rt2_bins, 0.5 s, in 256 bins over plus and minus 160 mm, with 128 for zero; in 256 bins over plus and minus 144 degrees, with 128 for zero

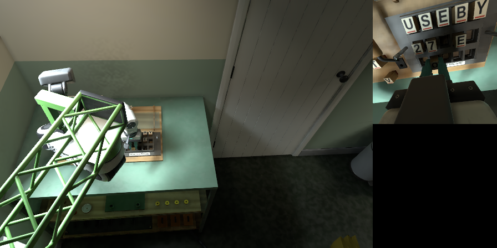R 636 78 56, 0 0 -100, 38 -92 0, 19. Base. Camera -30 -364 1266, 59 14 -79, 31 -95 6

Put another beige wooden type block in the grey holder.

0 128 128 123 128 128 128 163 128 128 128
